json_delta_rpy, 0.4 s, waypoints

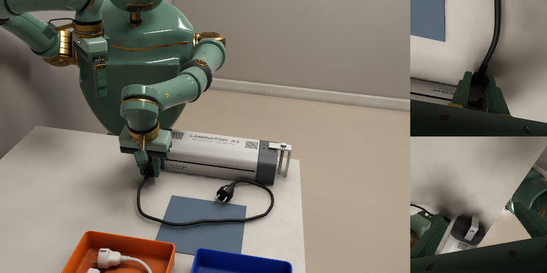R 538 -100 216, 0 0 -100, -91 -41 0, 110. L 660 35 40, -22 10 -97, -31 -95 -3, 24. Camera 1531 26 639, -86 14 -50, 13 99 6

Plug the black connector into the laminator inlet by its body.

{"right": {"position": {"x": 0.0, "y": -0.4, "z": -0.2}}, "left": {"position": {"x": -1.8, "y": -0.7, "z": 0.0}, "rotation": {"roll": 0.1, "pitch": 0.5, "yaw": 3.0}, "grip": 0.00}}
